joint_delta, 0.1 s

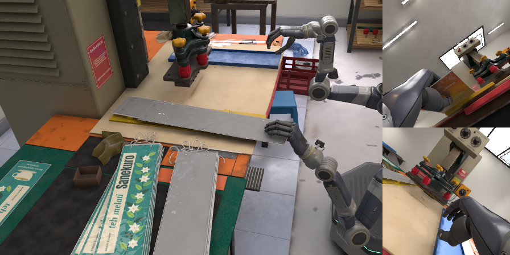R joints 1 101 -1 76 11 -101 0, 590 -159 881, 62 11 -78, 76 13 63, 30, tips 15 24 124, 21 69 125, 4 69 125, -12 70 122, -28 72 109. L joints 47 44 -25 116 42 -25 -6, 540 292 789, 100 -10 0, 0 5 -100, 3, tips 15 -38 125, 21 -55 126, 4 -57 126, -12 -56 122, -27 -57 109. Torso joints 14. Base. Camera 422 1336 1580, 29 -75 -59, -95 -30 -9

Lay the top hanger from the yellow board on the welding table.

Rt500500500i500500500m500500500r500501500l500500500 L510502483492515524480498t500495500i500505500m500506500r500505500l500505500 B500500500
